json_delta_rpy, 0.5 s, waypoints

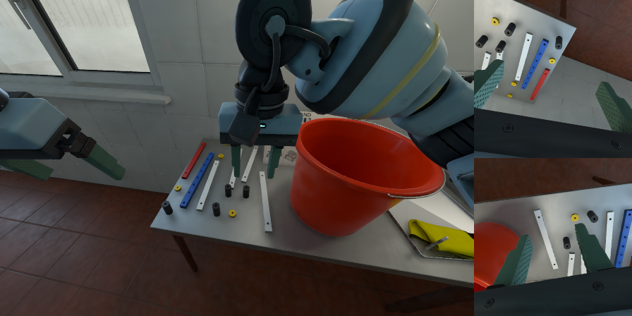R 394 -31 404, 0 0 -100, 6 100 0, 52. L 357 252 437, 31 0 -95, 0 100 0, 110. Base. Head 0 40. Camera 179 0 614, 77 0 -64, 0 -100 0

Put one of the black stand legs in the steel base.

{"right": {"position": {"x": -0.3, "y": -0.2, "z": 0.1}}, "left": {"position": {"x": -0.3, "y": -0.2, "z": 0.1}}, "base": {"forward": 3.4, "left": 53.8, "turn_left": 0.3}}
